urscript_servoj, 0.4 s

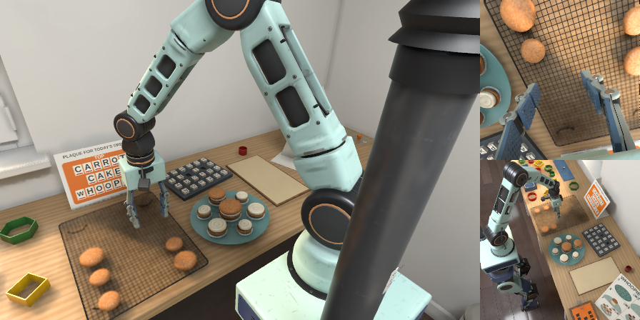R joints -18 30 9 111 -11 37 36, 460 193 119, 6 -1 -100, 3 100 -1, 67. Torso joints 425. Base. Camera -157 360 647, 69 -53 -50, -59 -80 3
servoj([-0.3075, 0.5223, 0.1657, 1.9341, -0.1948, 0.6499, 0.6351])
rq_move(131)
set_torso([0.425])
set_base([0.000, 0.000, 0.0000])

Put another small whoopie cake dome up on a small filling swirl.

servoj([-0.4718, 0.6360, 0.1963, 1.8137, -0.2135, 0.6870, 0.7127])
rq_move(132)
